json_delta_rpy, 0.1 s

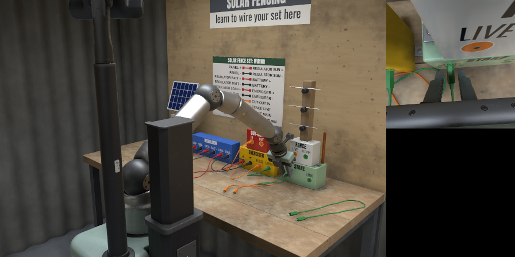R -35 -728 55, 0 -49 -87, -100 0 0, 25. Base. Camera -844 588 630, 71 -66 -24, -68 -73 -1

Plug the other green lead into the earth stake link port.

{"arm": {"position": {"x": -1.7, "y": 9.0, "z": 6.9}, "rotation": {"roll": 0.0, "pitch": 0.0, "yaw": -1.5}}}
